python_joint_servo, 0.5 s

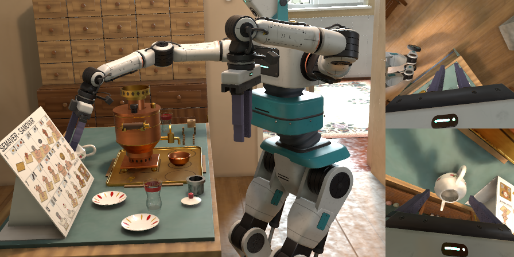R joints 93 26 -110 39 -85 58 26, 737 -347 101, 41 -8 -91, 19 98 0, 127. L joints 120 50 -110 62 105 -102 -50, 530 433 286, 0 0 -100, 87 50 0, 31. Torso joints 329. Base. Camera 1266 1472 675, -48 -83 -28, -86 51 -4
right.servo_j([1.618, 0.462, -1.913, 0.684, -1.482, 1.009, 0.453])
right.gripper.move(0.127)
left.servo_j([2.098, 0.872, -1.915, 1.083, 1.829, -1.783, -0.869])
left.gripper.move(0.031)
torso.move(0.329)
base.move(0.000, 0.000, 0.000)

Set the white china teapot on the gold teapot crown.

right.servo_j([1.541, 0.440, -1.911, 0.638, -1.489, 0.942, 0.445])
